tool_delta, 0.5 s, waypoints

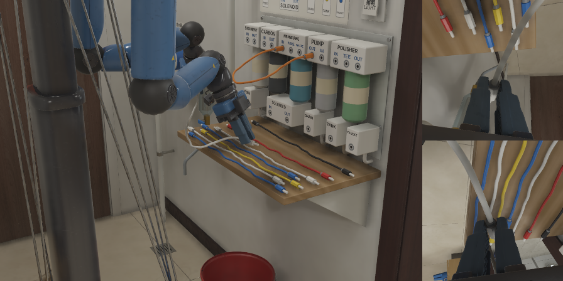R 90 484 1351, 43 90 -10, 61 -21 77, 13. L -52 437 1705, 4 89 44, -99 9 -10, 13. Base. Camera 590, -1 34 94, 100 2 0

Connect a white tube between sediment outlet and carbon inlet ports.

R607601387451519463487 L464449433537510546487 B500500500
